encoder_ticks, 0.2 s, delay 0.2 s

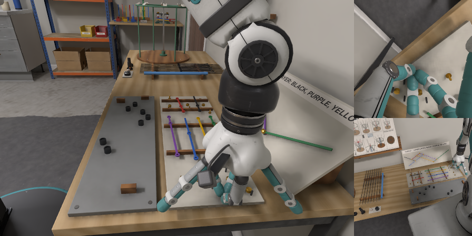R joints 35 73 64 0 43 -108, 599 -374 16, 0 0 -100, 30 95 0, 1, tips 0 -7 145, 111 -36 131, 6 7 145, -6 7 145, -110 -36 132. Torso joints 734. Camera 425 -589 320, 29 82 -49, 95 -31 4
2444,2881,2772,2051,2538,822,1,0,-7,145,111,-36,131,6,7,145,-6,7,145,-110,-36,132,734

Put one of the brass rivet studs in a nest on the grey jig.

2444,2871,2780,2051,2539,823,0,0,-2,142,101,-33,140,2,2,142,-2,3,142,-100,-32,140,734
